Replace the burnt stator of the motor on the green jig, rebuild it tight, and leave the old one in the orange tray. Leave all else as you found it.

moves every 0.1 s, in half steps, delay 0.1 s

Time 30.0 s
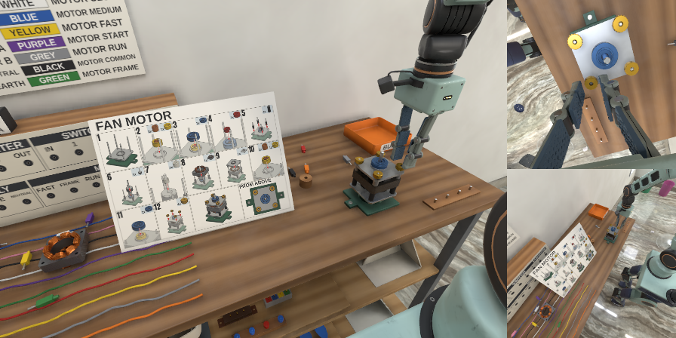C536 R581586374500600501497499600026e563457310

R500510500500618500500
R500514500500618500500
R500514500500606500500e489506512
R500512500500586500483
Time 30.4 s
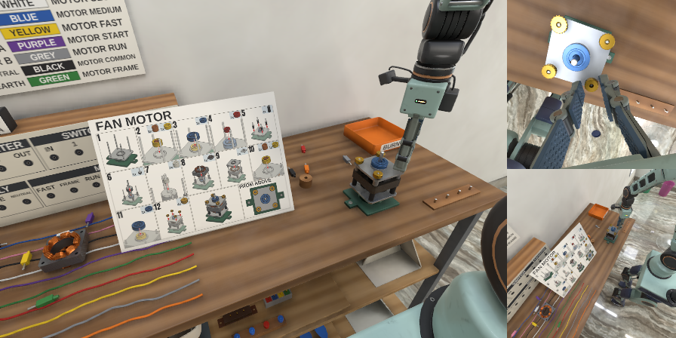C536 R581588374500600500567500574026e559458312

R502508499500548500500
R500502500500516500500
hold
hold
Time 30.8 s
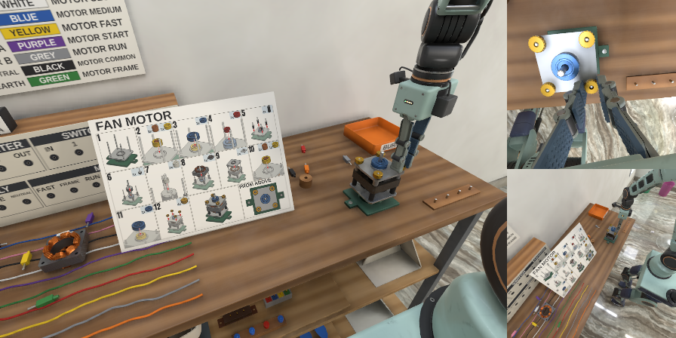C536 R581589374500600500587500550019e558459314

hold
R500500500500490500500
R500500500500450500500
R500500500500406500500
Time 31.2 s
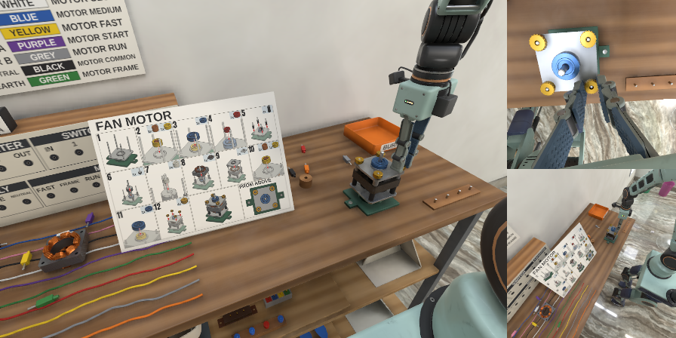C536 R581589374500600500582500557018e558459313

R500500500500386500500
R500500500500380500500
R500500500500378500500
R500500500500382500500
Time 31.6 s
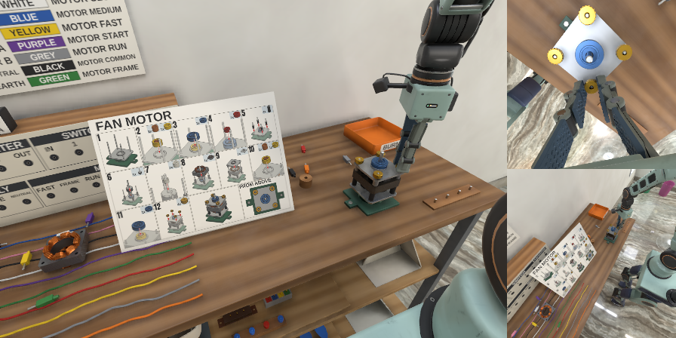C536 R581589374500600500511500599018e562458312

R500500500500382500500
R500500500500380500500
R500500500500380500500e529500493
R500500500500382500500
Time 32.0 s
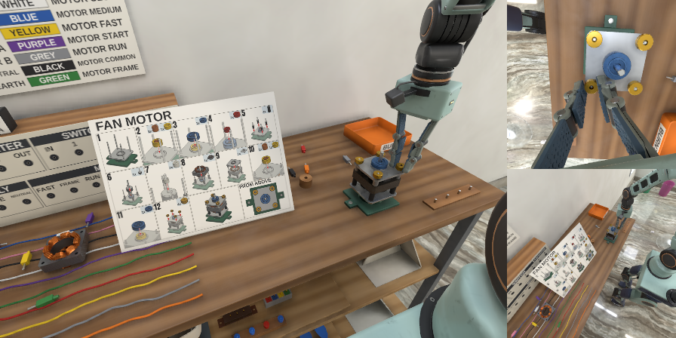C536 R581589374500600500430500571018e567458311

R500500500500380500500
R500502500500380500500
R500502500500384500500
R500502500500384500500
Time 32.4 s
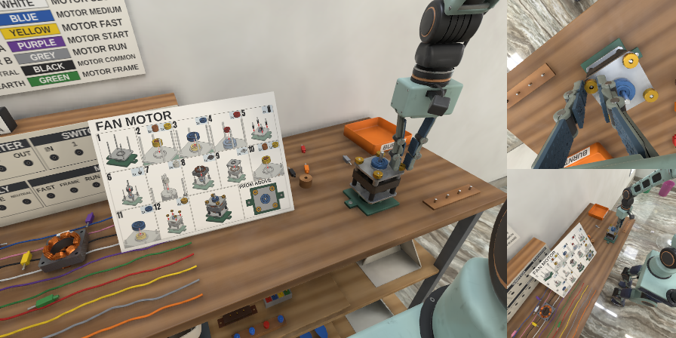C536 R581589374500600500401500489018e572459310

R500502500500382500500
R500502500500382500500
R502502499500382500500e532506493
R502502499500380500500
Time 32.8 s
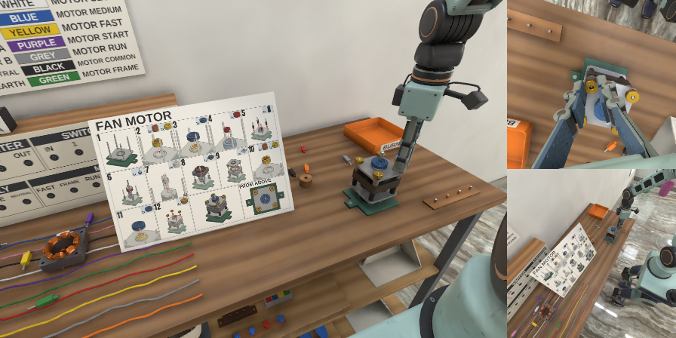C536 R581589374500600500447500415018e577459309

R502502499500382500500
R500502500500380500500
R500498500500382500500
R500494500500388500500
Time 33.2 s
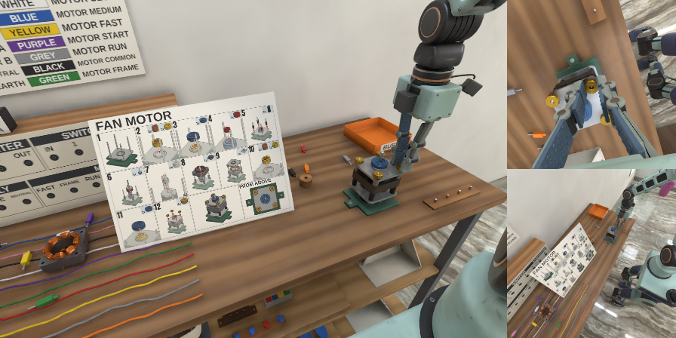C536 R581589374500600500532500405018e584461308

R500494500500430500500
R500498500500476500500
hold
hold
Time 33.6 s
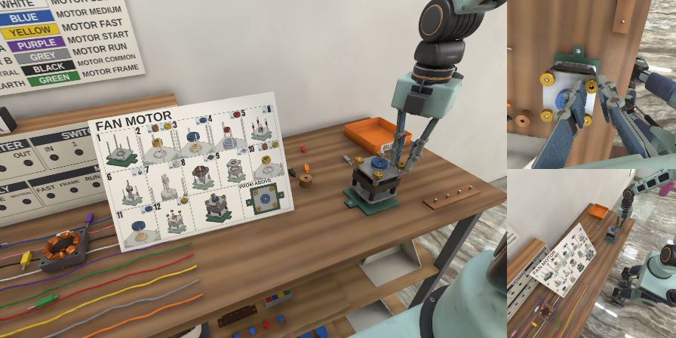C536 R581588374500600500569500427018e588462307

R500482500500502500500
R503466501500510500500
R521466505500546500500e492490484
R544482512500582500500e498498497
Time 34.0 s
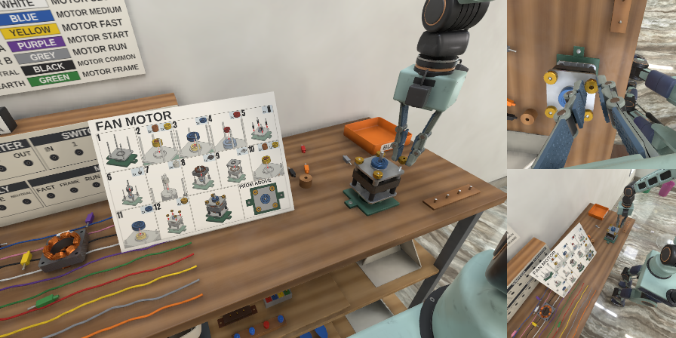C536 R581583374500600500563500423018e586460305

R568514519500598500500
R578546523500598500500
R569574521500600500500
R556592515502602499500
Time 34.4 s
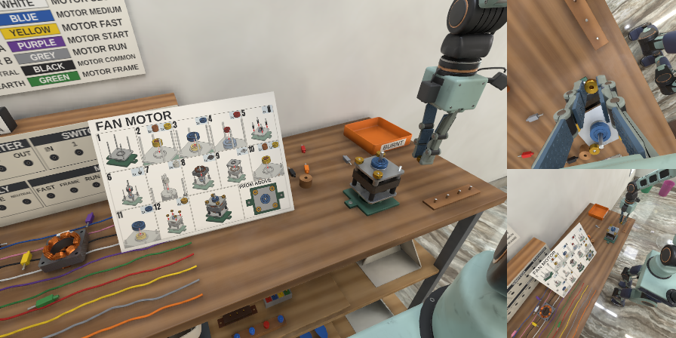C536 R598591378499600499486499401018e590465311

R536594510502602496500
R519584507501600497500
R508570502502602499500
R504554502502592499500
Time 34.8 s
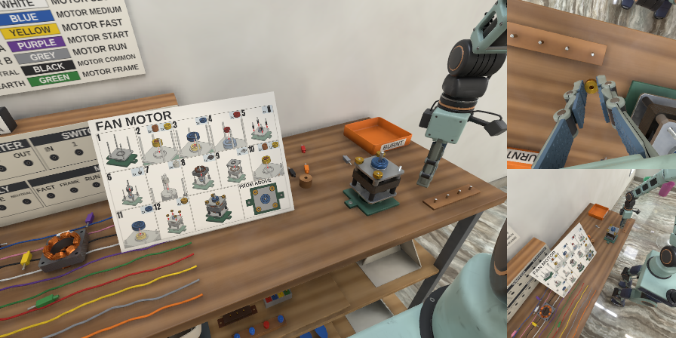C536 R603608380500600499427499432018e591472321

R502540499502564499500
R500526500501530497515
R500514500
hold
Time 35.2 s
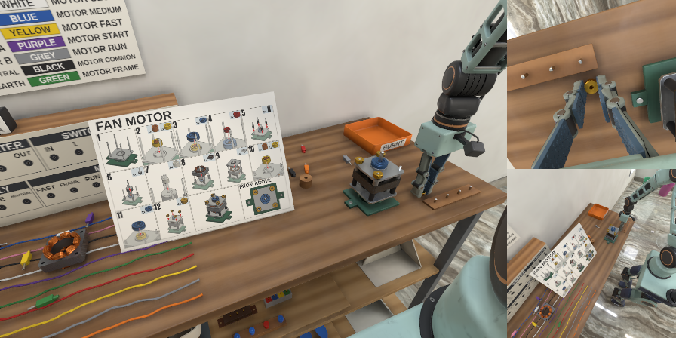C536 R603616380501600500406501466022e589476328

hold
hold
hold
R500478500501508502500
R499454498501522502496
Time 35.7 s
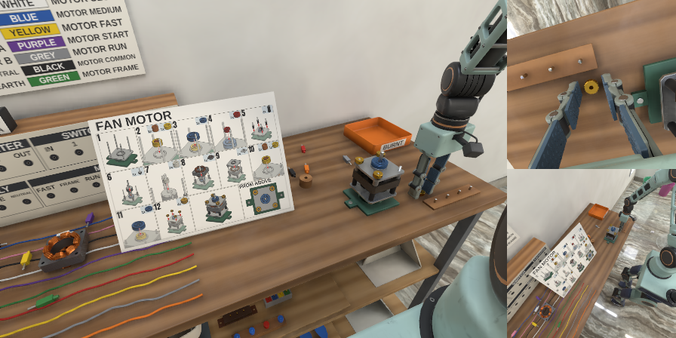C536 R603616380501600500406501465034e588476329

R495434496500560500500
R491426497498598501500
R481424496498612501500
R473424492500616500500
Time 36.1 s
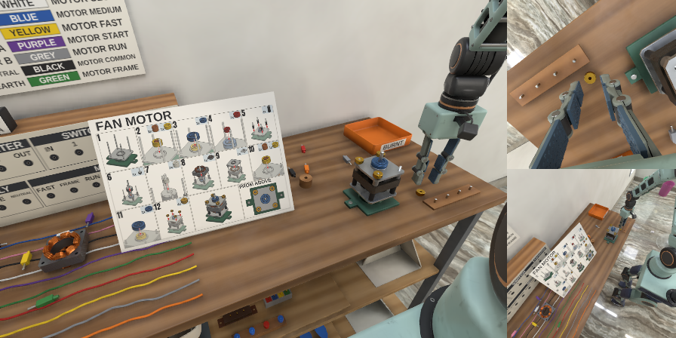C536 R602603379500600500400500508030e581469323

R463430488500616500500e447464464
R456434488498616501500
R451440485498616501500
R442446481500618500500
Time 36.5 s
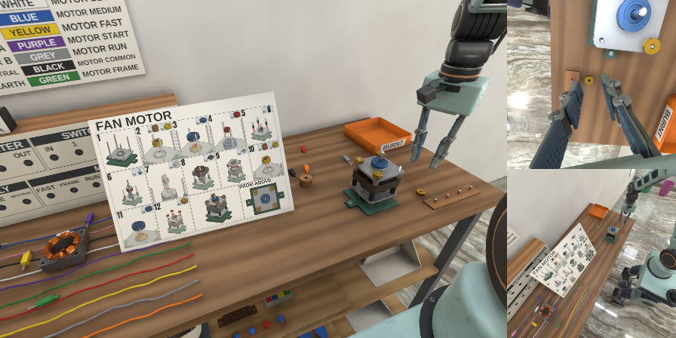C536 R595587377500600500442500582030e569460315

R436454480500616500500
R433462480499616503500
R429478477499616503500
R427494477498618501500
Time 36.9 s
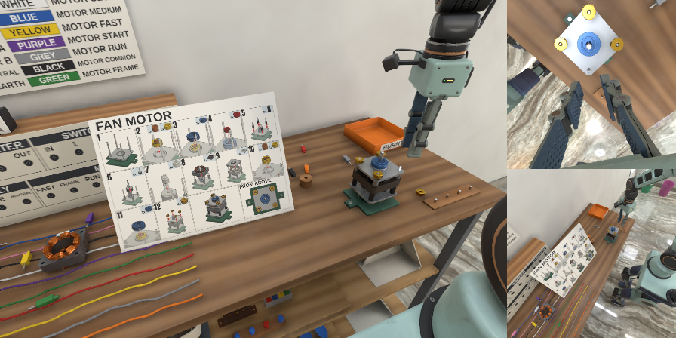C536 R581577373500600501527499596030e559455305

R436518480498616501500
R448542484498614501500
R469554490498592501500
R488552496500564500500
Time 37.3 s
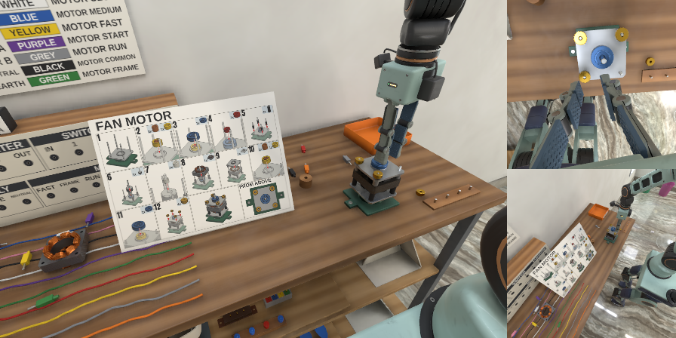C536 R566582368500600500594500534030e552455304

R497542499501534502500
R500528500501510502500
R500514500
hold
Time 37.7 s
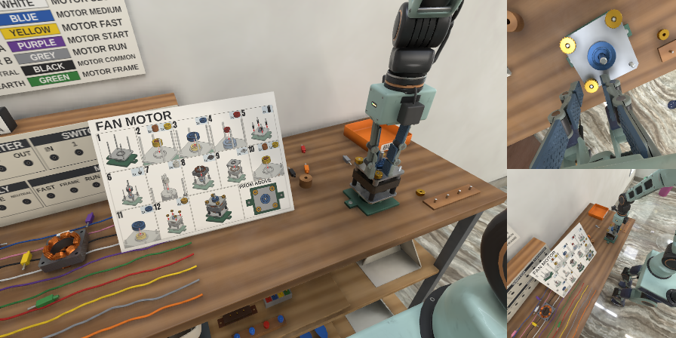C536 R566589368500600500599500512030e550457308

hold
hold
R500500500500500500479
hold
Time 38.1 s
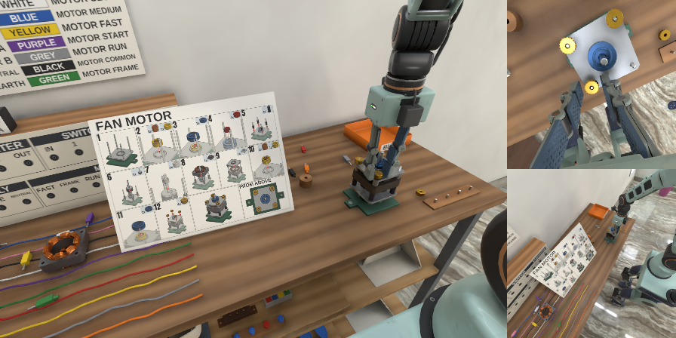C536 R566590368500600500599500513030e550457309

hold
R500500500
hold
hold
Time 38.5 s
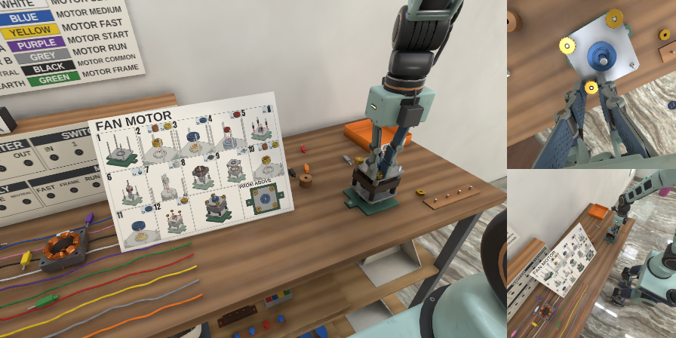C536 R566590368500600500599500513018e550457309

R500500500500474500500
R500500500500426500500
R500500500500392500500e524498496
R500500500502382499500
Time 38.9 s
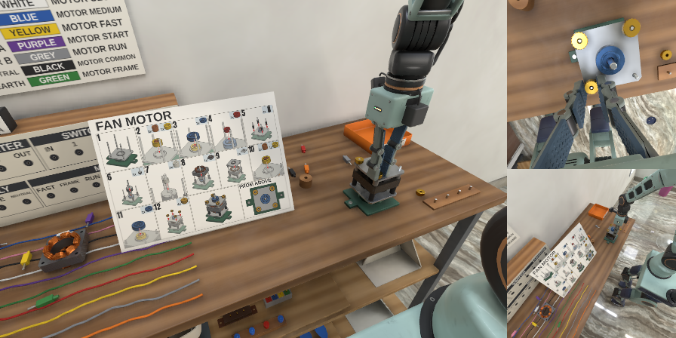C536 R566590368500600500588500547018e552456309

R500500500502382499500
R500500500500380500500
R500500500500380500500
R500500500500380500500
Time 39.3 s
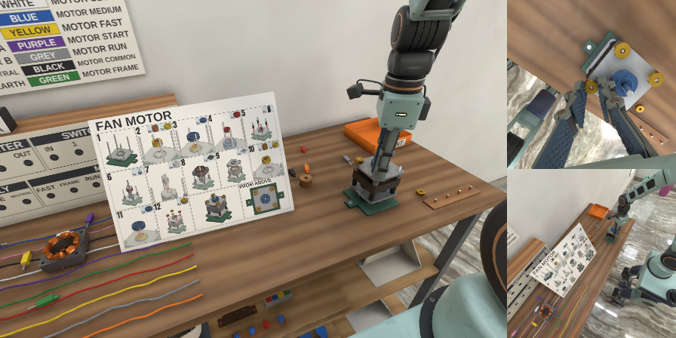C536 R566590368500600500518500598018e556456308

R500500500500382500500
R500500500500382500500
R500500500500380500500
R500500500500382500500
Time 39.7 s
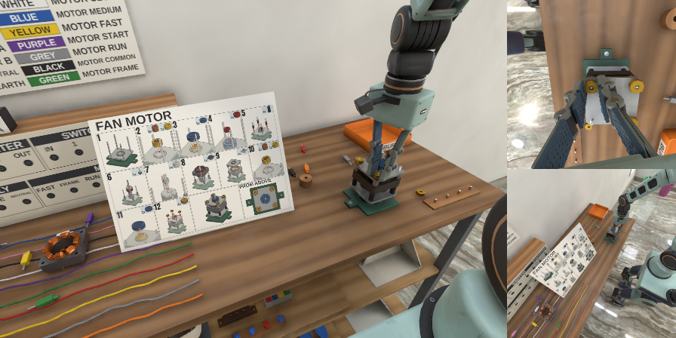C536 R566590368500600500434500575018e560456308

R500500500500382500500e525500498
R500500500500382500500
R500500500500382500500
R500500500500382500500
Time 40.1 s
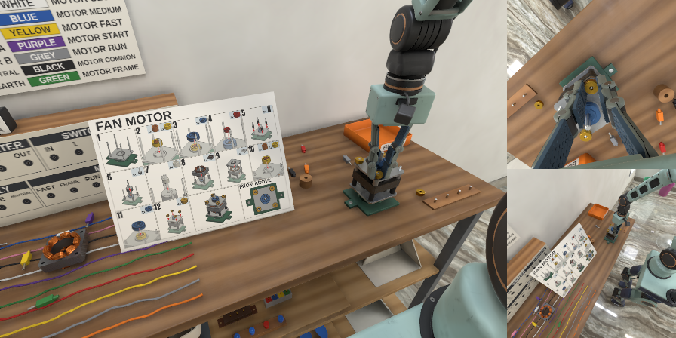C536 R566590368500600500400500496018e565456307

R500500500500380500500
R502500499500380500500
R502500499502380499500
R502500499502380499500
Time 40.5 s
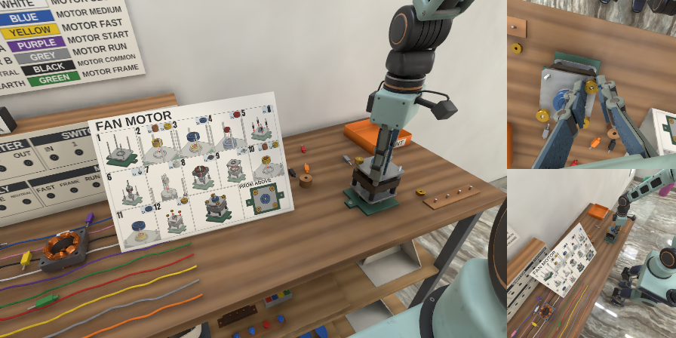C536 R566590368500600500450500413018e570457307

R502500499500380500500
R502500499500382500500e531506499
R502500499500382500500
R502500499500382500500
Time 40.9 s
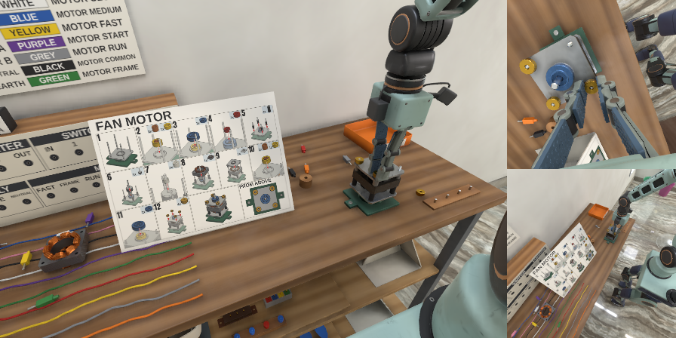C536 R566590368500600500528500404018e574457306

R502500499500384500500
R502500499500384500500
R502500499500416500515
R502500499500460500508
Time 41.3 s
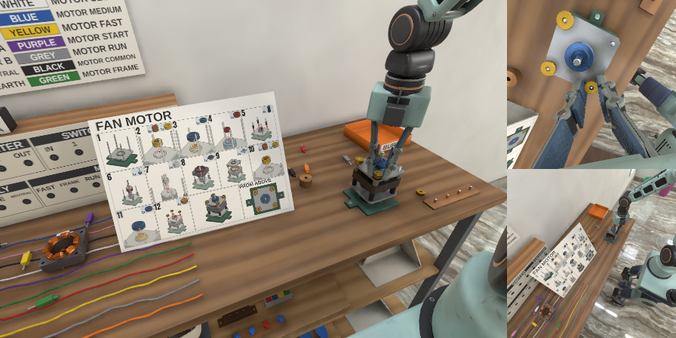C536 R566590368500600500590500457018e580459306

hold
hold
hold
hold
R500494500500528500500
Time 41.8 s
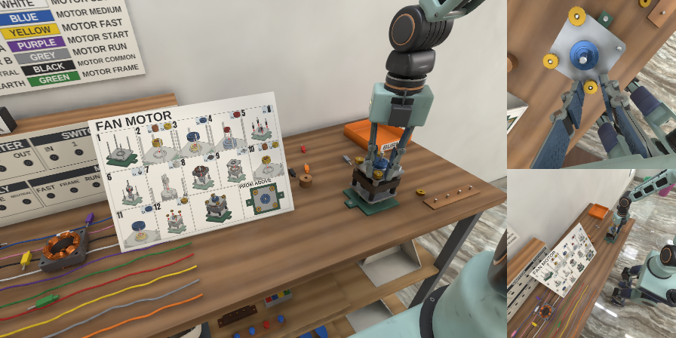C536 R566590368500600500594500466026e582459306

R500484500500576500500
R498480501500608500500
R498482501500616500500
R500488500500618500500
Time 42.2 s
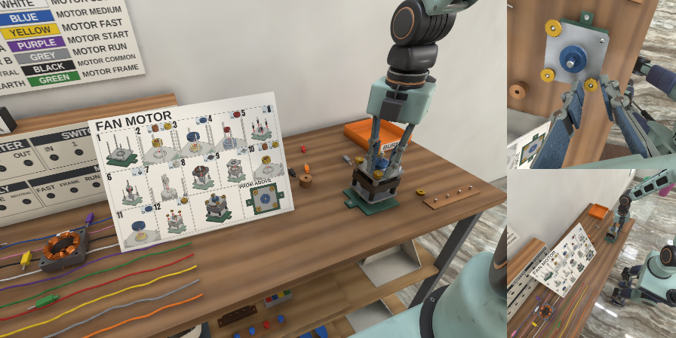C536 R566587368500600500568500426026e577457304

R500496500500620500500
R500500500500620500500
R500500500500618500500e487498502
R500500500500620500500
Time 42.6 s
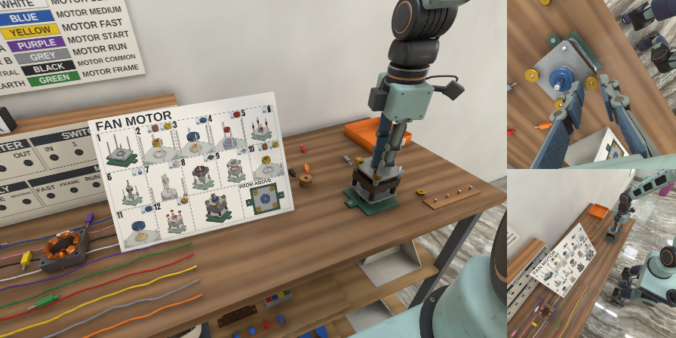C536 R566586368500600501486501401026e571456304

R500500500498620501500
R500500500498620501500
R500500500500620500500
R500500500502618499500
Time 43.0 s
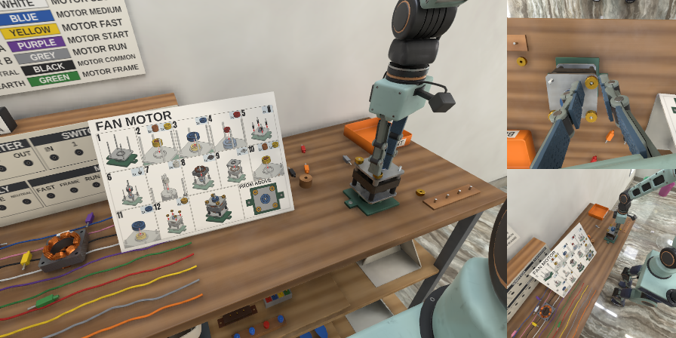C536 R566586368500600500413500451026e567455304

R499500498500620500500
R499500498500616500500
R500500500500616500500
R500500500500618500500
